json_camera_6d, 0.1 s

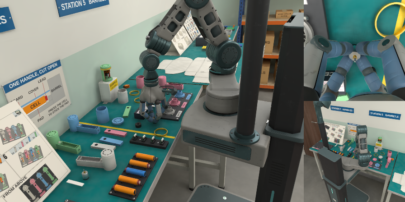R 11 73 1098, 8 89 45, -91 25 -32, 14, tips 0 -16 155, 17 0 155, 0 17 156, -16 0 156. Base. Camera 592, -8 -89 -45
{"arm": {"position": [0.011, 0.073, 1.098], "rotation": [0.398, 0.384, -0.833, -0.914, 0.246, -0.323], "gripper": 0.014, "thumb": [0.000, -0.016, 0.155], "index": [0.017, 0.000, 0.155], "middle": [0.000, 0.017, 0.156], "ring": [-0.016, 0.000, 0.156]}, "base": [0.000, 0.000, 0.000]}

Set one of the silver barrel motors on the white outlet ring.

{"arm": {"position": [0.024, 0.045, 1.101], "rotation": [0.398, 0.384, -0.833, -0.914, 0.246, -0.323], "gripper": 0.000, "thumb": [0.000, -0.001, 0.147], "index": [-0.008, 0.000, 0.141], "middle": [0.000, -0.009, 0.140], "ring": [0.009, 0.000, 0.140]}, "base": [0.000, 0.000, 0.000]}
